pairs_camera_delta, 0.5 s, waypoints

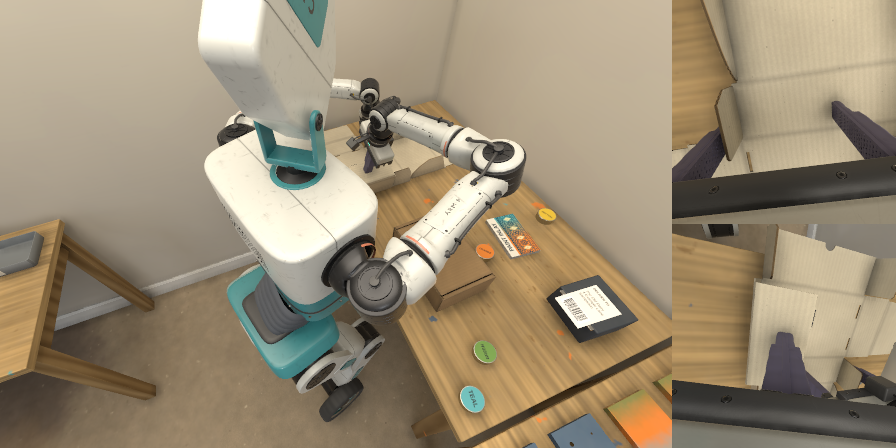R 103 -178 987, -6 33 94, -36 -89 29, 0. L 153 -269 1166, 19 55 81, 36 73 -58, 128. Base. Camera 794, -6 -60 -80

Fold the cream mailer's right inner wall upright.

R: position x=-17 y=-66 z=-12 rotation rx=-0.4 ry=-0.3 rz=+0.2 grip=+25 | L: position x=-1 y=+2 z=+3 rotation rx=+0.0 ry=-0.1 rz=+0.1 grip=-4 | base forward=+0 left=+0 turn_left=+0.0
